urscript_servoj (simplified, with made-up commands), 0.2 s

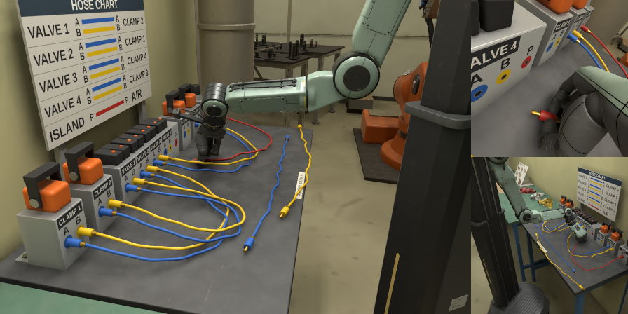R joints -59 10 74 -33 -71 91, 433 391 -5, 1 19 -98, 93 -37 -6, 0, tips 23 42 127, 26 69 128, 8 52 83, -13 49 74. Torso joints 830. Base. Camera -587 653 462, 86 -32 -39, -35 -94 0
servoj([-1.0214, 0.1704, 1.2876, -0.5806, -1.2403, 1.5959])
rq_move(255)
set_thumb([0.023, 0.042, 0.127])
set_index([0.026, 0.069, 0.128])
set_middle([0.008, 0.052, 0.083])
set_ring([-0.013, 0.049, 0.074])
set_torso([0.830])
set_base([0.000, 0.000, 0.0000])

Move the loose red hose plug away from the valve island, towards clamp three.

servoj([-1.0202, 0.1717, 1.2798, -0.5762, -1.2379, 1.5958])
set_thumb([0.025, 0.062, 0.116])
set_index([0.029, 0.050, 0.118])
set_middle([0.008, 0.052, 0.079])
set_ring([-0.013, 0.050, 0.071])
set_base([0.000, 0.000, 0.0004])
